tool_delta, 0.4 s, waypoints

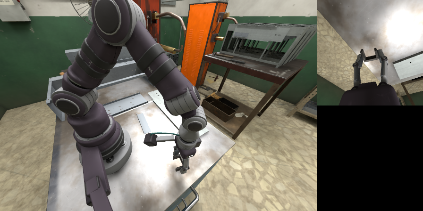R 64 334 137, -1 100 0, -29 0 96, 39. Camera 1196, 0 64 76, 100 0 0

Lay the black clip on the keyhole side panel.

R446657500500500500491
